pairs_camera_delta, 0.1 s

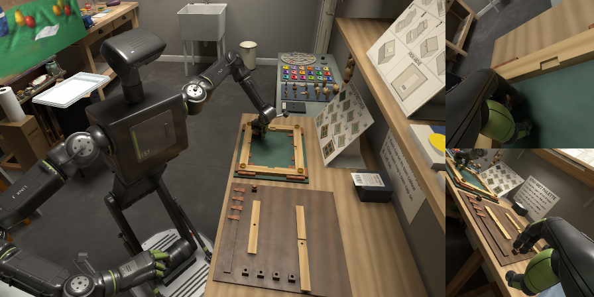R -183 346 826, 43 49 76, 69 -72 7, 36, tips 15 22 124, 24 72 125, 6 72 125, -10 40 66, -22 39 59. L 208 -70 1547, 3 79 61, 22 59 -78, 16, tips 13 -26 124, 15 -70 126, 6 -44 74, -10 -40 66, -22 -39 60. Base. Camera 926, -3 -79 -61

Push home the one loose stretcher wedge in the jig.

R: position x=+0 y=+0 z=+0 rotation rx=-0.1 ry=+0.0 rz=+0.0 grip=-1 thumb thumb_x=+0 thumb_y=+0 thumb_z=+0 index index_x=+0 index_y=+0 index_z=+0 middle middle_x=+0 middle_y=+1 middle_z=+0 ring ring_x=+0 ring_y=+0 ring_z=+0 little little_x=+0 little_y=+0 little_z=+0 | L: position x=-1 y=-1 z=+2 rotation rx=+0.0 ry=-0.3 rz=-0.1 grip=+4 thumb thumb_x=+1 thumb_y=+2 thumb_z=+0 index index_x=-1 index_y=-4 index_z=+0 middle middle_x=+0 middle_y=+0 middle_z=+0 ring ring_x=+0 ring_y=+0 ring_z=+0 little little_x=+0 little_y=+0 little_z=+0 | base forward=+0 left=+0 turn_left=+0.0
